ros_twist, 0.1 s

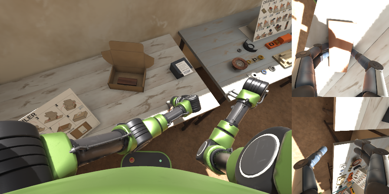R 454 -499 142, 42 0 -91, 75 55 35, 68, tips 0 -43 145, 12 42 147, -12 42 147. L 434 -175 17, 0 0 -100, 66 75 0, 50, tips 0 33 145, 12 -34 146, -12 -34 146. Base. Camera 95 -2 902, 44 1 -90, 2 -100 0

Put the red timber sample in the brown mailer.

right_twist: {linear: {x: 0.000, y: 0.000, z: 0.000}, angular: {x: 0.00, y: 0.00, z: 0.00}}
right_gripper: {position: 0.069}
right_thumb: {thumb_x: 0.000, thumb_y: 0.000, thumb_z: 0.000}
right_index: {index_x: 0.000, index_y: 0.000, index_z: 0.000}
right_middle: {middle_x: 0.000, middle_y: 0.000, middle_z: 0.000}
left_twist: {linear: {x: 0.000, y: 0.001, z: 0.099}, angular: {x: 0.00, y: 0.00, z: 0.00}}
left_gripper: {position: 0.034}
left_thumb: {thumb_x: 0.000, thumb_y: 0.000, thumb_z: 0.000}
left_index: {index_x: 0.000, index_y: 0.011, index_z: -0.001}
left_middle: {middle_x: 0.000, middle_y: 0.011, middle_z: -0.001}
cmd_vel: {linear: {x: 0.000, y: 0.000}, angular: {z: 0.00}}
